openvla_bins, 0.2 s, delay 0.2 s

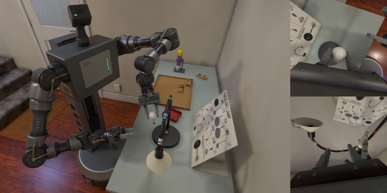R -54 180 825, 95 -19 -24, 21 -18 96, 56. L 43 106 902, 21 95 23, -97 17 16, 43. Base. Camera 863, 0 -79 -62

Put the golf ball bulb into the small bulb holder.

143 125 127 136 126 129 131 125 138 112 124 133 131 98 128 128 128
